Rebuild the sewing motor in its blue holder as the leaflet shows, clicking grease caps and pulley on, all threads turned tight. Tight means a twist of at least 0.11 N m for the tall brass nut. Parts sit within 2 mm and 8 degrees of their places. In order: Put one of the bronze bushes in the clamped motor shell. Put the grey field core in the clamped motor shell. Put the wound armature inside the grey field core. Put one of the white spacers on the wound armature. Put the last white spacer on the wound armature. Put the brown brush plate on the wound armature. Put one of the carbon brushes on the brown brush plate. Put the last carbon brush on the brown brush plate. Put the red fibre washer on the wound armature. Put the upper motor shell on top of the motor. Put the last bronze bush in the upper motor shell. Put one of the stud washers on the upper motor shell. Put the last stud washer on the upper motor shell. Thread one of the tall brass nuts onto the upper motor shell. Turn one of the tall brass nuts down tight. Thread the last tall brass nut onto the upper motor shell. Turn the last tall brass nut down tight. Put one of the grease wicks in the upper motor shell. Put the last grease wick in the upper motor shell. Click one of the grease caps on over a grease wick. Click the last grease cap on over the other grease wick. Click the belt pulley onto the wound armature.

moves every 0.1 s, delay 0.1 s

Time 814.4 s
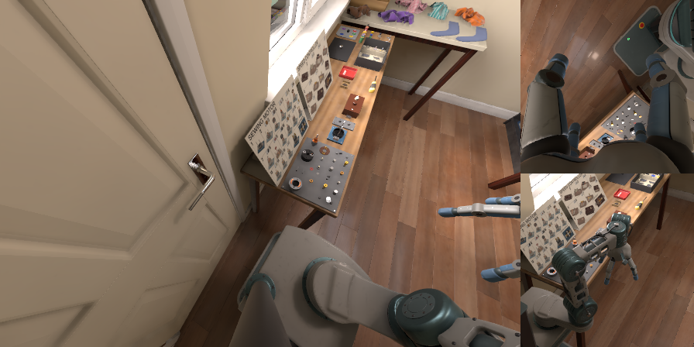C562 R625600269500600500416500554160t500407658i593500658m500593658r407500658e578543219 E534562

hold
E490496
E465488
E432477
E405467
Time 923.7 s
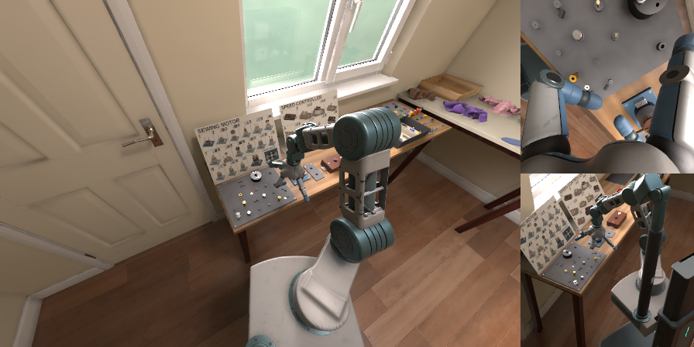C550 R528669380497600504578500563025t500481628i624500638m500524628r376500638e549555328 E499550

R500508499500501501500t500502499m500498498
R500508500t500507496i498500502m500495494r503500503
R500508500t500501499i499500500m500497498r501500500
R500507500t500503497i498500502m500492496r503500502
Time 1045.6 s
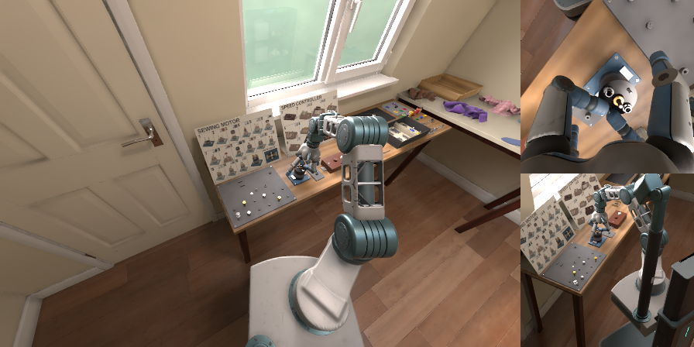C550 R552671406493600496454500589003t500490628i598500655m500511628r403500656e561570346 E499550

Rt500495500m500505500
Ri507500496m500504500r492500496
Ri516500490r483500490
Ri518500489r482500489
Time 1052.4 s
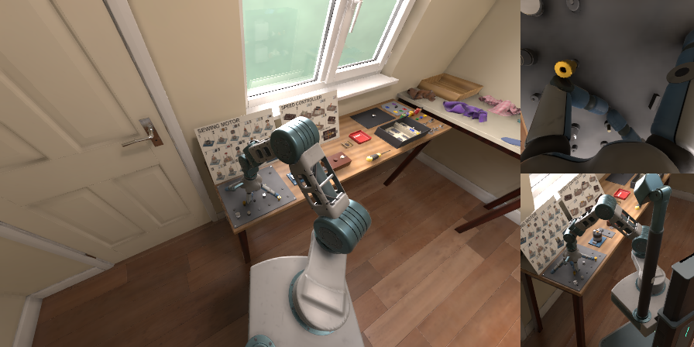C550 R484688376499600501515499599003t500490627i631500631m500511627r368500629e517570340 E499550

Rt500500499m500499499
Rt500501498i493500507m500497497
R502507499499500499500i492500508
R502497499t500502498i492500508m500497497
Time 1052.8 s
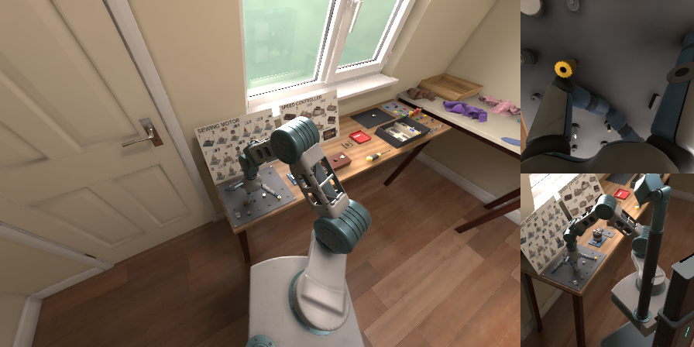C550 R484688376499600501515499599001t500490627i631500631m500511627r368500630e517570340 E499550

R502487499i492500508
R501483499m500496497r507500507
R500484500t500503498i494500506r507500507
R499491500i493500506m500497498r507500506
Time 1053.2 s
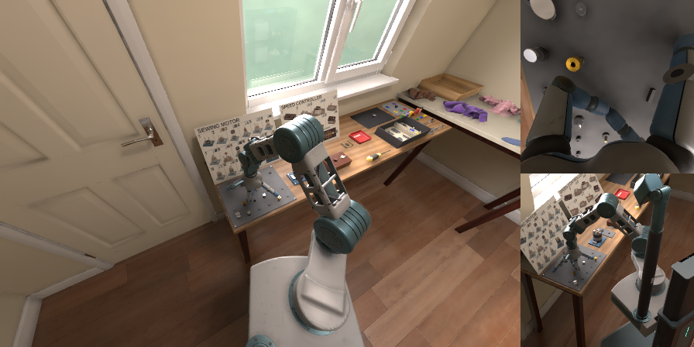C550 R484683375500600500515500599000t500490627i623500639m500510626r376500638e518567338 E499550

R500497500t500502499i493500506m500498499r507500506
Ri493500505r507500505
Ri493500505m500498498r506500505
hold
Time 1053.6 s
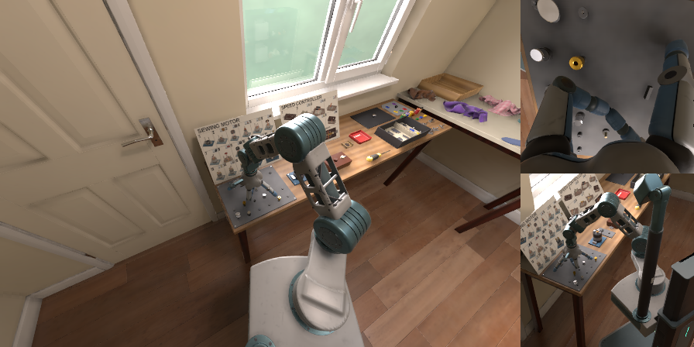C550 R484682375500600500515500599000t500491627i615500646m500510627r385500645e519566337 E499550

Ri495500504r504500503
Rr499500499
hold
R500498500i501500499r499500499
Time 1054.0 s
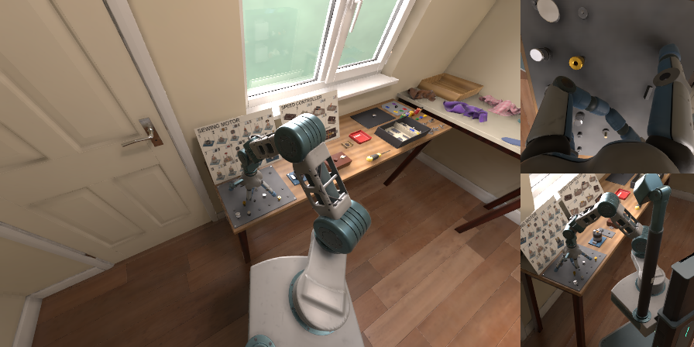C550 R484682375500600500515500599000t500491627i610500650m500510627r387500648e519566337 E499550

R502487501500499500500i503500498r502500501
R505474503500498500500
R516463507500495500500i501500499r503500502
R528458512500492500500i502500498
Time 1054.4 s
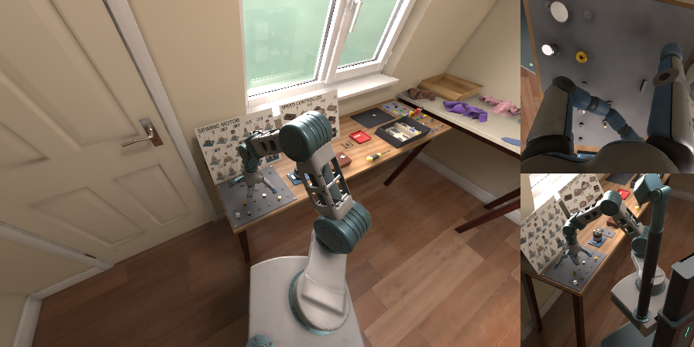C550 R486674376500600501512499599000t500491627i612500648m500510626r389500648e521563335 E499550

R541463517499488500500
R549472521499485500500i498500501r501500501
R553481524499484500500
R555487524500484499500
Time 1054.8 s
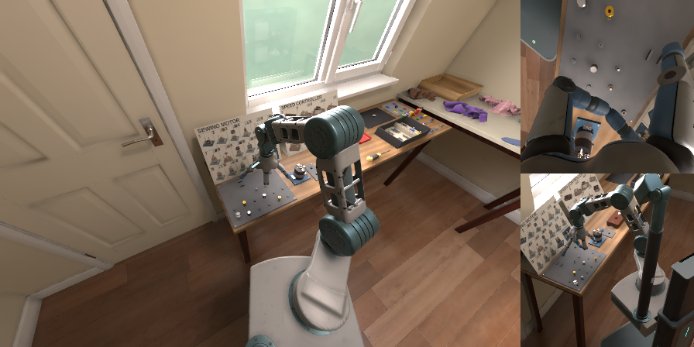C550 R504660384499600500493500600000t500491627i612500647m500510626r390500649e535557331 E499550

R556492524500483499500
R555496525500483500500i498500501r499500499
R553501523500484500500
R549505521500486499500e523512510
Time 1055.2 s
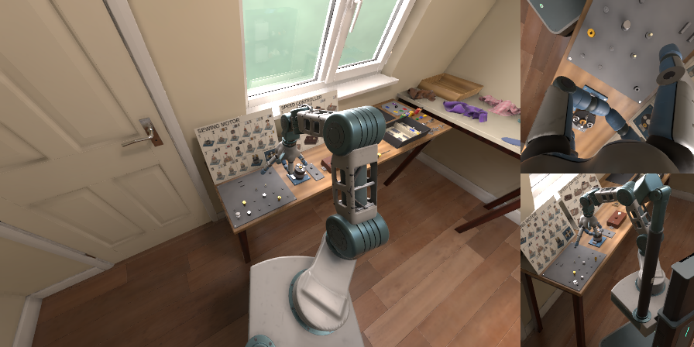C550 R527657394499600500469500595000t500491627i610500649m500509626r390500649e546558333 E499550

R539511517500488499500r501500500e518513511
R529517513501491500500
R515518507501495500500
R506514503
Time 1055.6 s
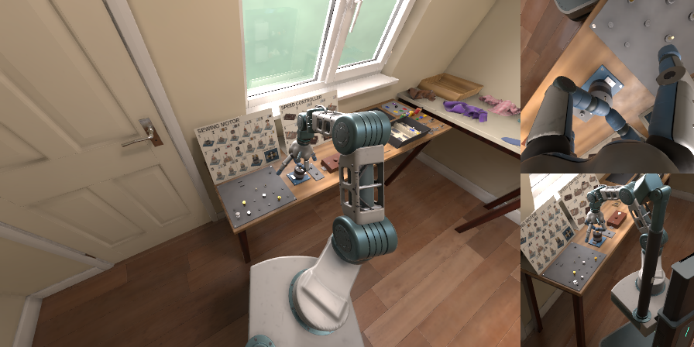C550 R542662401500600500454500589000t500491627i609500649m500509626r391500649e554562338 E499550

R502508501
hold
hold
hold
hold
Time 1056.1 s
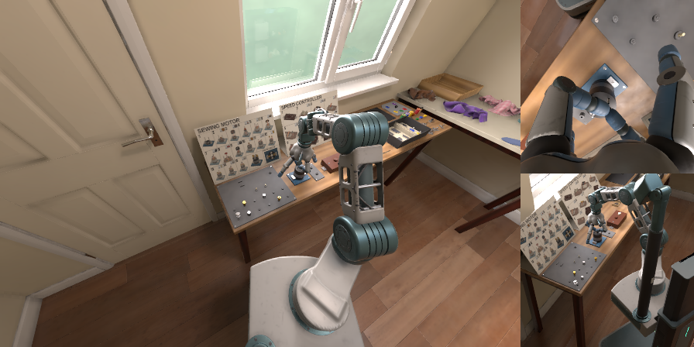C550 R543665401500600500454500589000t500491627i609500649m500509626r391500649e555564340 E499550

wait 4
R500501500
R500504500
R499506500
R499506500
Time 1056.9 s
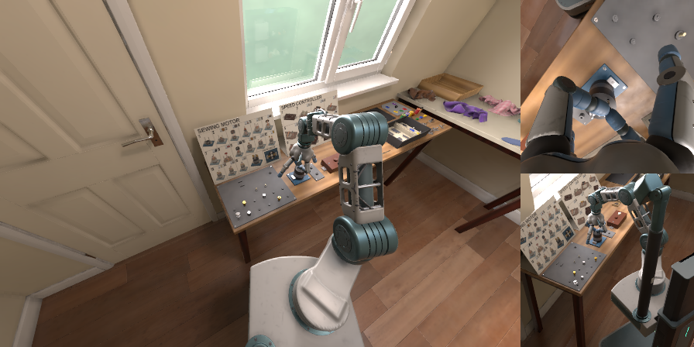C550 R543666401500600500454500589000t500491627i609500649m500509626r391500649e555564340 E499550

R500505500
R500506500
R500506500
R500500500
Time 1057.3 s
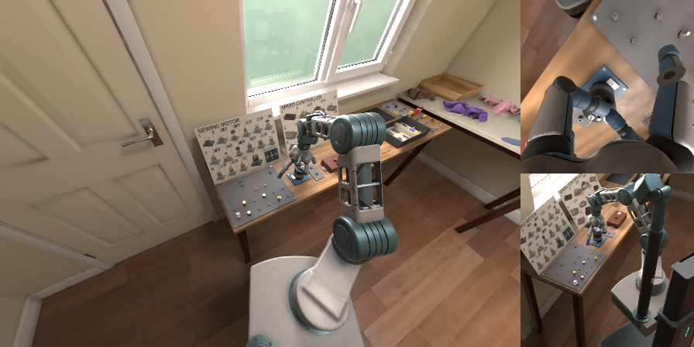C550 R543668402500600500454500589000t500492626i609500649m500509626r391500649e554565341 E499550

hold
hold
hold
hold
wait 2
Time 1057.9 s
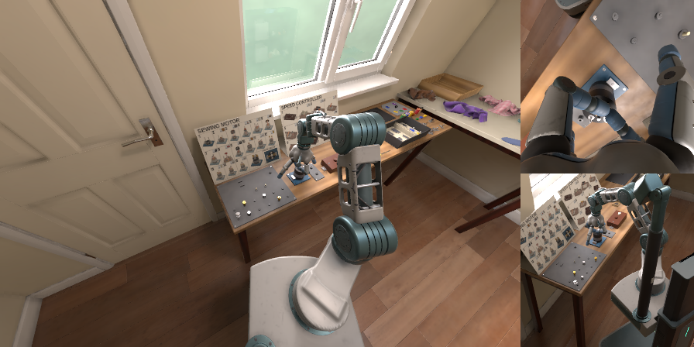C550 R543668402500600500454500589000t500492626i609500649m500509626r391500649e554565341 E499550

R500501500
R500504499
R500506499
R500500500
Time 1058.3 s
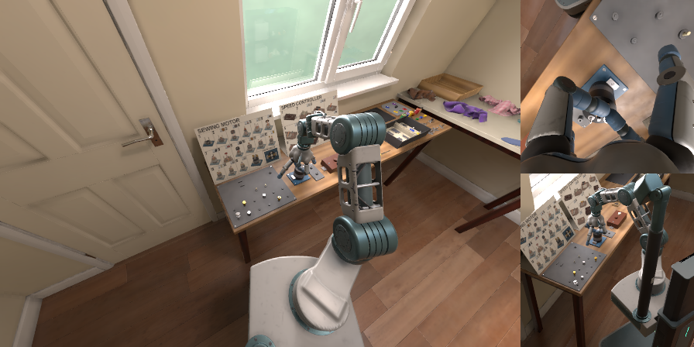C550 R543668402500600501454499589000t500492625i609500649m500509625r391500649e554565341 E499550

hold
hold
hold
hold
hold
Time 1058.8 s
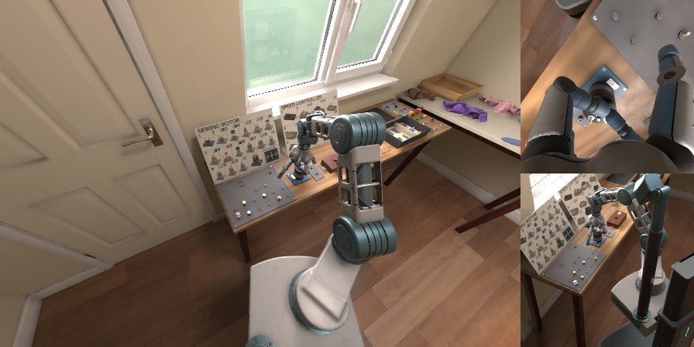C550 R543668402500600500454500589000t500492626i609500649m500509626r391500649e554565341 E499550

hold
R500502499
R500505499
R500507499
R500500500
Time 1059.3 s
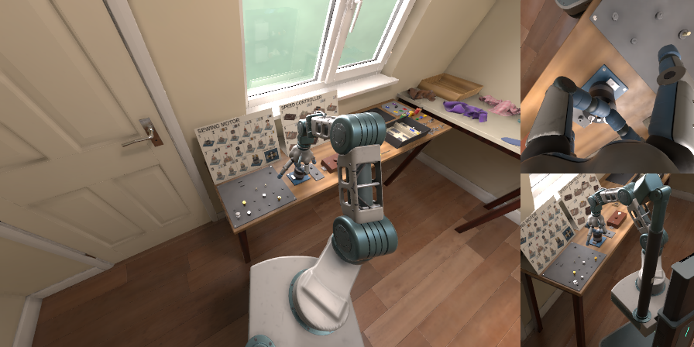C550 R543668402500600501454499589000t500492625i609500649m500509626r391500649e554565341 E499550

hold
R500500500
hold
hold
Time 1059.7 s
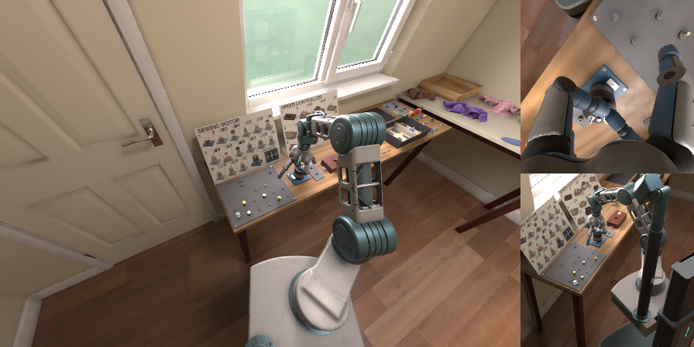C550 R543668401500600500454500589000t500492626i609500649m500509626r391500649e554565341 E499550

hold
R500494499
R500489499
R500491500
hold
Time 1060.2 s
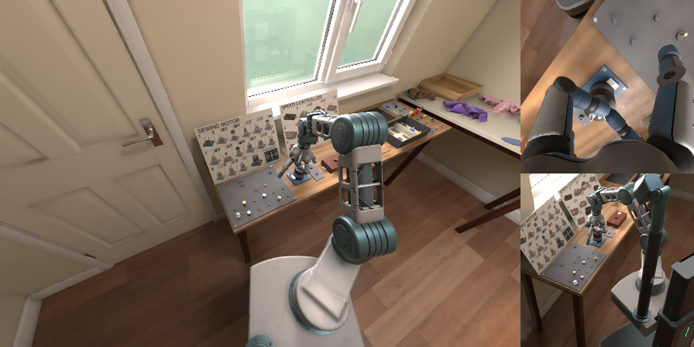C550 R543666401500600500454500589000t500492626i609500649m500509626r391500649e554564340 E499550

R500500500499500500500
hold
hold
hold
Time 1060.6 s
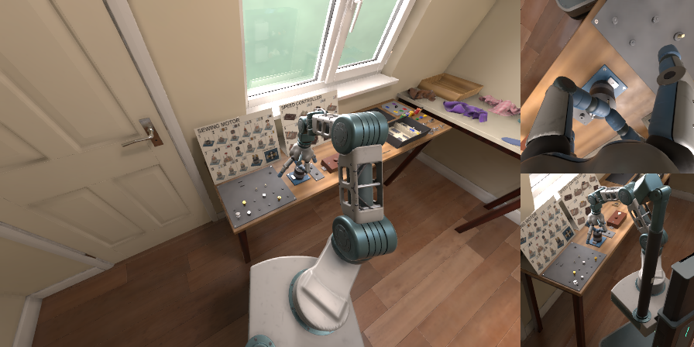C550 R543665401500600500454500589000t500492626i609500649m500509626r391500649e554564340 E499550

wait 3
R500501500
R500504501
R500506501
R500506501
R500505500
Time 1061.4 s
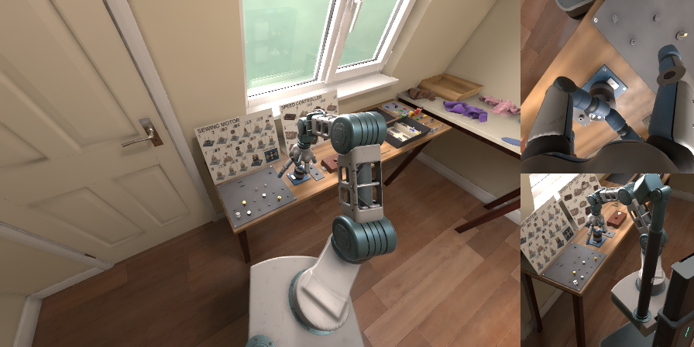C550 R543667401500600499454500589000t500492626i609500649m500509626r391500649e554565341 E499550

R500505500
R500506500
R500500500
hold
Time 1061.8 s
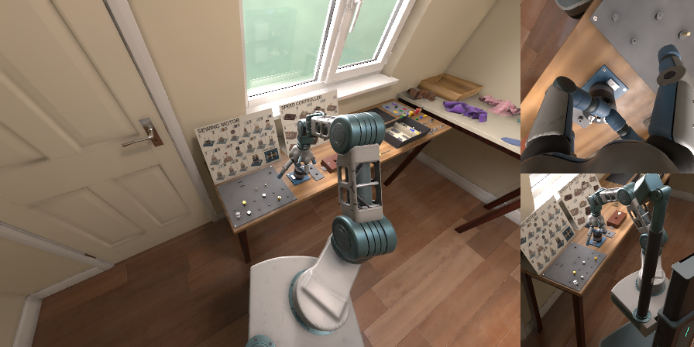C550 R543668402500600500454500589000t500492625i609500649m500509626r391500649e554565342 E499550

hold
hold
hold
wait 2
R500502500
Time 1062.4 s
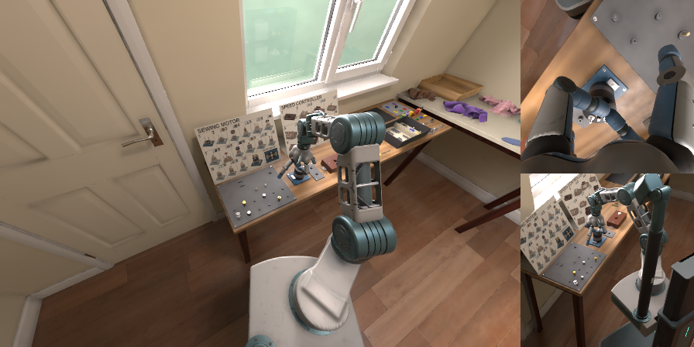C550 R543668401500600500454500589000t500492626i609500649m500509626r391500649e554565341 E499550

R500504499
R501506499
R500500500
hold
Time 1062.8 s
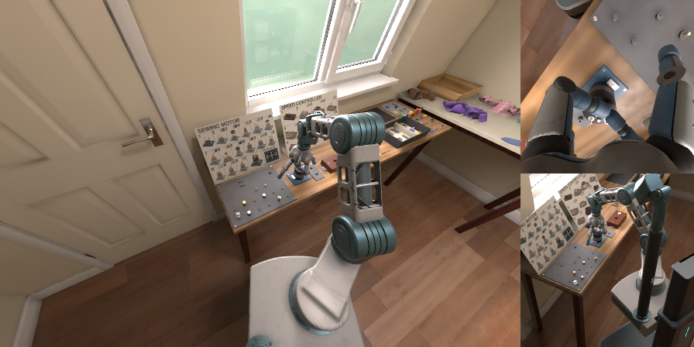C550 R543668402500600500454500589000t500492625i609500649m500510625r391500649e554565342 E499550

R500500500
hold
hold
hold
R501495499
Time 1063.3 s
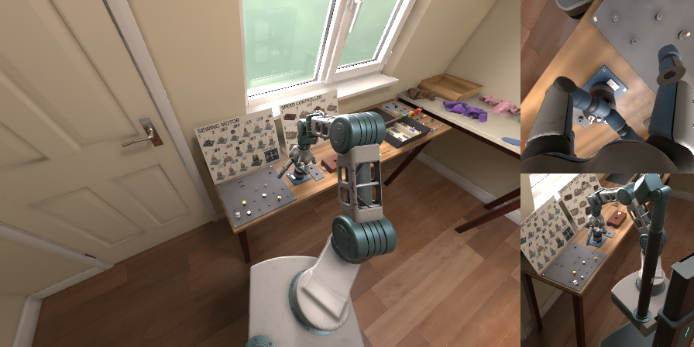C550 R543668401500600500454500589000t500492626i609500649m500509626r391500649e554565341 E499550

R501491499
R500492500
hold
hold
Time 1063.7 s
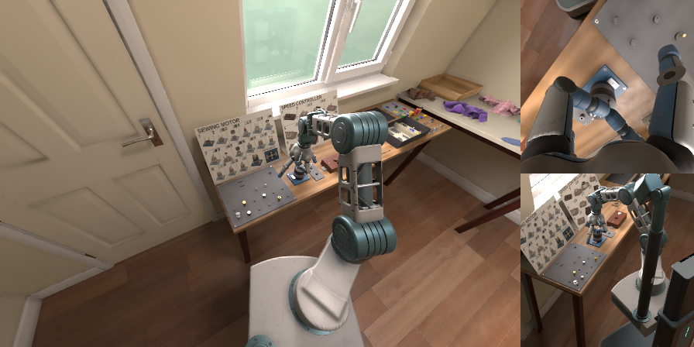C550 R543666401500600500454500589000t500492626i609500649m500509626r391500649e554564340 E499550

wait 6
R500501500
R500503500
R500505500501500500500
R500506500
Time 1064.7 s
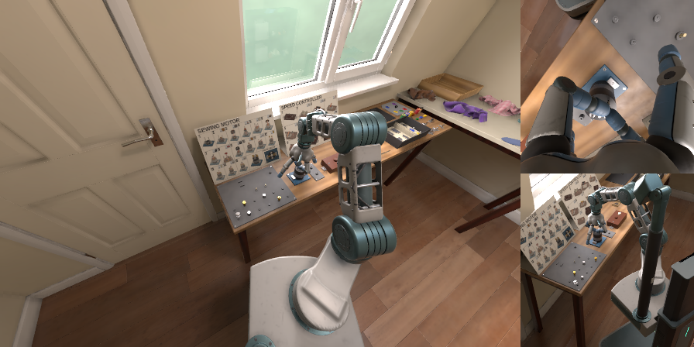C550 R543666401500600500454500589000t500492626i609500649m500509626r391500649e554564340 E499550

R500506500
R500506501
R500506500
R500500500
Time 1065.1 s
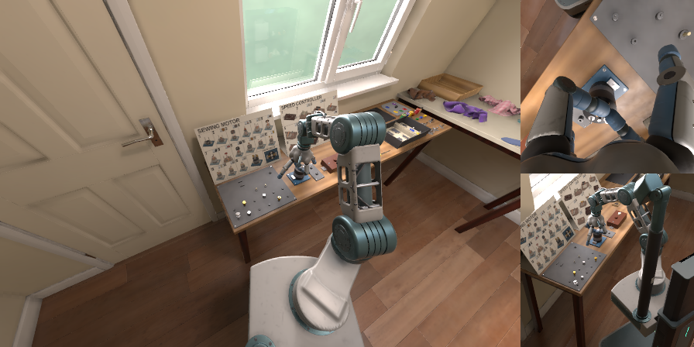C550 R543668402500600501454499589000t500492625i609500649m500509625r391500649e554565341 E499550

hold
hold
hold
hold
R500500500
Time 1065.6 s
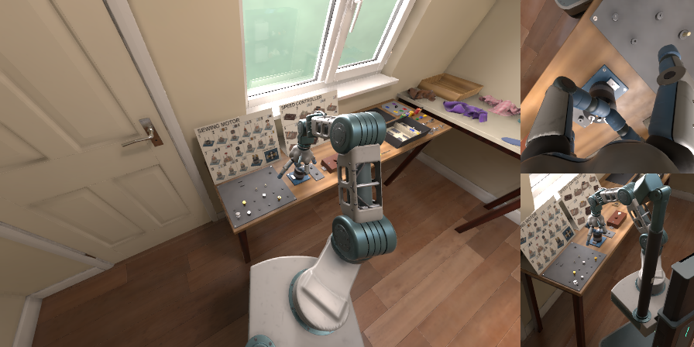C550 R543668401500600500454500589000t500492626i609500649m500509626r391500649e554565341 E499550

R500498500
R500493500
R500490500
hold
